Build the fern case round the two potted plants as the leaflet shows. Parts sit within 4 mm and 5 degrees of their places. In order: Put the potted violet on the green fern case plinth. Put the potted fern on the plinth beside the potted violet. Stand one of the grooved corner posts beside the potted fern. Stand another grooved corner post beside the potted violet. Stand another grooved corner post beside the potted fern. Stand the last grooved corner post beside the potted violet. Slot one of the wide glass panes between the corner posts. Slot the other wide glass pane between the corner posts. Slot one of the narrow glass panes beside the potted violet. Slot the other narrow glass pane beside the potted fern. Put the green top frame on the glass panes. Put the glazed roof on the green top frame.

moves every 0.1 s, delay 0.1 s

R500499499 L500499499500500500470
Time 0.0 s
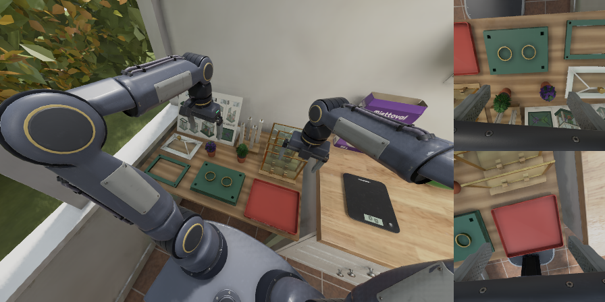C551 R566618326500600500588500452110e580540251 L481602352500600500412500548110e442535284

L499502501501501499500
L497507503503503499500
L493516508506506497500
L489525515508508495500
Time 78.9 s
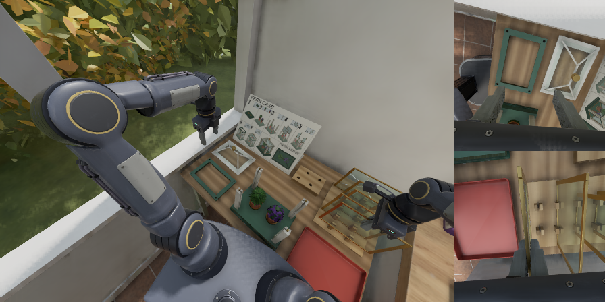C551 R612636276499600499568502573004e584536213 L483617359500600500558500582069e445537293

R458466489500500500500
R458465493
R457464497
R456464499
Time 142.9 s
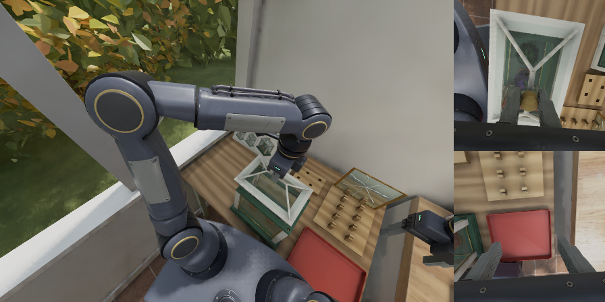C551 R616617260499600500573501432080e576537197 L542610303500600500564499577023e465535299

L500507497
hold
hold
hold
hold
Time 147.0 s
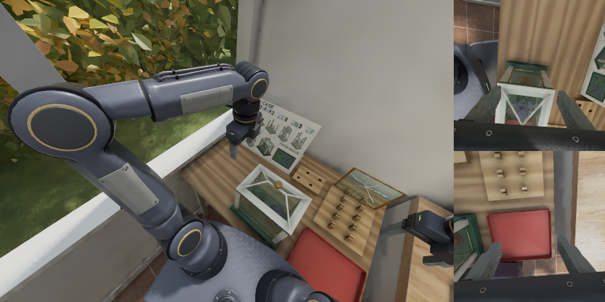C551 R617617260499600500573501432080e576537197 L512599331501600500564499577080e446535289

hold
hold
hold
hold
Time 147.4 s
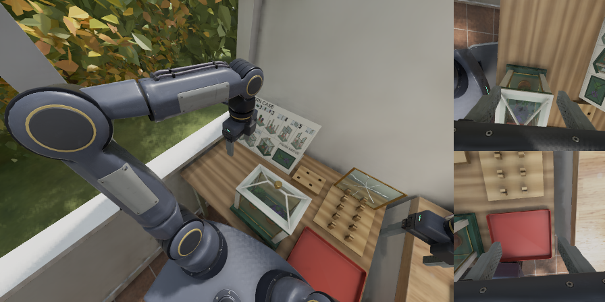C551 R617617260499600500573501432080e576537197 L511599332501600501564499577080e445535288

hold
L500500499
hold
hold
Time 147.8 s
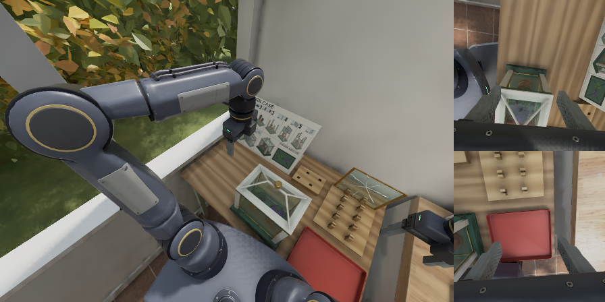C551 R617617260499600500573501432080e576537197 L511599332501600501564499577080e446535289

hold
hold
hold
hold
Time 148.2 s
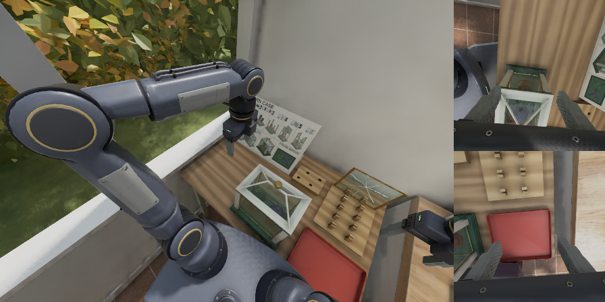C551 R617617260499600500573501432080e576537197 L511599332501600501564499577080e446535289

done
